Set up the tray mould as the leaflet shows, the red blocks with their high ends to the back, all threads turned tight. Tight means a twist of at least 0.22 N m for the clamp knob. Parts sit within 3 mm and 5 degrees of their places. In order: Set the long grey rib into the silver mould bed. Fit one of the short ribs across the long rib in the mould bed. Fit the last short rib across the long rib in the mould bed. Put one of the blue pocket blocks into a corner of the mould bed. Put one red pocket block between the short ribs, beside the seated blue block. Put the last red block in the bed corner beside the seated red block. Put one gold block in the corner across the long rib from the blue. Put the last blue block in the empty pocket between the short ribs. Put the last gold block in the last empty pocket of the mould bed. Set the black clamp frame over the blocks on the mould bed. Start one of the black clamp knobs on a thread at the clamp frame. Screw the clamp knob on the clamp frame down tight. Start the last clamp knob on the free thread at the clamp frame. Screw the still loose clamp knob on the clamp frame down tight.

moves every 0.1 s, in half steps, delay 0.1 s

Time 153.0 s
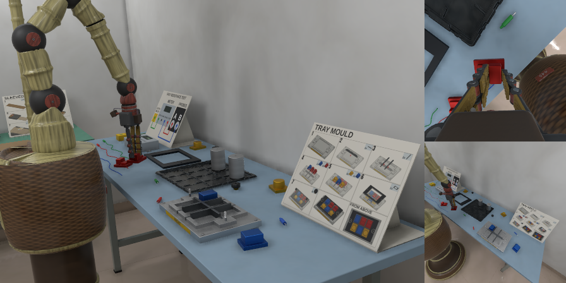C514 R408617713499600501466501406026e369457684

R572446408498444499500
R575466403498436499500
R575478401497432497500
R573490402497430497500
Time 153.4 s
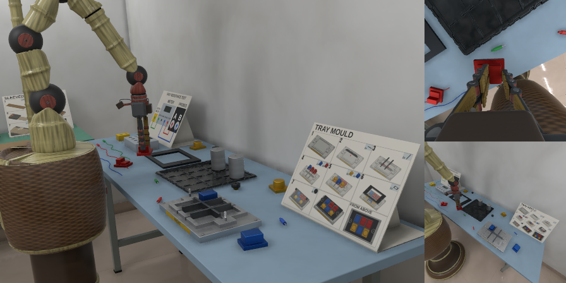C514 R423608695498600502505502400026e365453674

R573496402498428499500
R573498402498428499500
R575498401497430497500
R575498401497430497500
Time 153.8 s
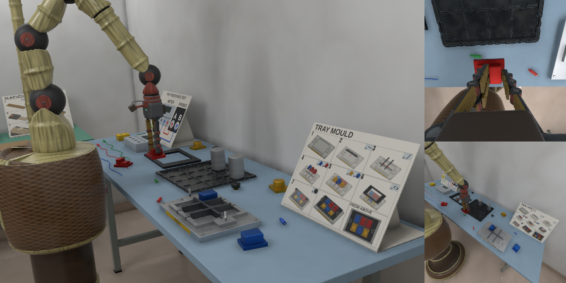C514 R438607675498600502553503415026e374455668

R573498402498430499500
R573496402498430499500
R573498402498430499500
R573498404498430499500
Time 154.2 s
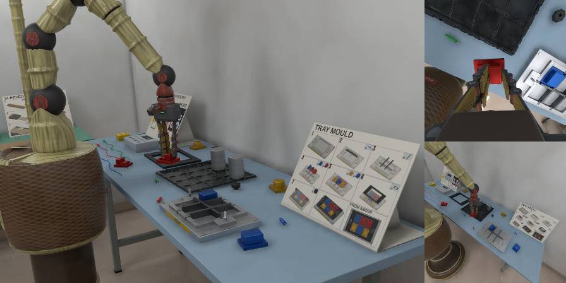C514 R454607656498600501587502451026e384458662

R573498404498430499500
R573496404500428498500
R571498404500430498500
R575500401499432496500
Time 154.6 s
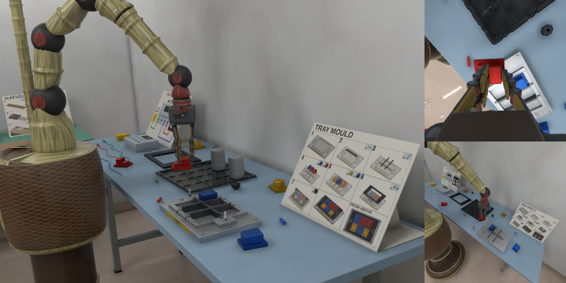C514 R469608636498600502600502500026e396464653

R575502401497436497500
R578508399498448499500
R576518399498462499500
R568534409500478498500
